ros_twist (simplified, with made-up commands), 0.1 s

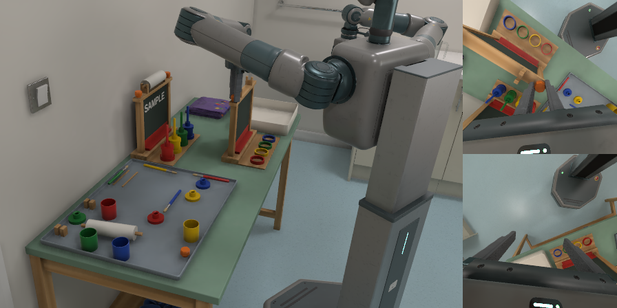R 423 -385 1109, 1 0 -100, 0 100 0, 128. L 601 56 1048, 1 1 -100, -96 27 0, 28. Base. Camera -665 1206 1671, 66 -60 -46, -65 -76 6

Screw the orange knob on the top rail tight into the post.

right_twist: {linear: {x: 0.000, y: 0.000, z: 0.000}, angular: {x: 0.00, y: 0.00, z: 0.00}}
right_gripper: {position: 0.128}
left_twist: {linear: {x: -0.001, y: -0.007, z: -0.001}, angular: {x: 0.02, y: 0.05, z: -0.31}}
left_gripper: {position: 0.001}
cmd_vel: {linear: {x: 0.000, y: 0.000}, angular: {z: 0.00}}
